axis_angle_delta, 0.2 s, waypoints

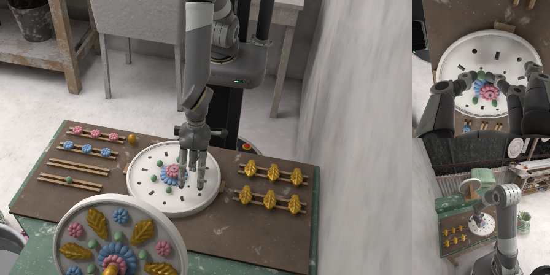R 496 -13 851, 0 0 -100, 100 8 0, 14, tips 0 -20 175, 30 99 175, 0 18 178, -30 99 175. Camera 1484 138 1959, -70 -8 -70, -16 99 4

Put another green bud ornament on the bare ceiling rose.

position: 0.0 0.0 -0.8; gripper: 0.0; thumb: 0.0 0.9 -0.3; index: 0.0 0.0 0.0; middle: 0.0 -1.4 -0.5; ring: 0.0 0.0 0.0
